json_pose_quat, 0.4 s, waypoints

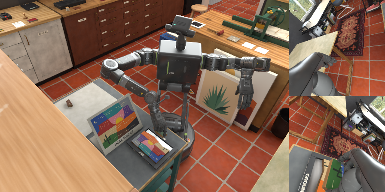R 485 -71 868, -1 -1 -100, 81 59 -1, 52, tips 15 3 124, 16 95 127, 6 45 63, -10 43 56, -22 42 51. L 330 364 1041, 0 0 -100, -100 0 0, 96, tips 15 12 123, 21 -106 124, 4 -106 125, -13 -107 122, -28 -104 102. Base. Camera 1310 -62 1913, -73 -10 -68, -15 99 1
{"right": {"position": [0.485, -0.071, 0.868], "rotation": [0.001, -0.455, -0.891, 0.004], "gripper": 0.052, "thumb": [0.015, 0.003, 0.124], "index": [0.016, 0.095, 0.127], "middle": [0.006, 0.045, 0.063], "ring": [-0.010, 0.043, 0.056], "little": [-0.022, 0.042, 0.051]}, "left": {"position": [0.330, 0.364, 1.041], "rotation": [0.001, 0.708, -0.707, -0.002], "gripper": 0.096, "thumb": [0.015, 0.012, 0.123], "index": [0.021, -0.106, 0.124], "middle": [0.004, -0.106, 0.125], "ring": [-0.013, -0.107, 0.122], "little": [-0.028, -0.104, 0.102]}, "base": [0.000, 0.000, 0.000]}

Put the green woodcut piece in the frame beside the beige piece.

{"right": {"position": [0.501, -0.024, 0.796], "rotation": [-0.001, -0.384, -0.923, 0.000], "gripper": 0.037, "thumb": [0.017, 0.016, 0.124], "index": [0.016, 0.081, 0.127], "ring": [-0.010, 0.043, 0.055], "little": [-0.021, 0.041, 0.052]}, "left": {"rotation": [0.000, 0.707, -0.707, -0.001]}}
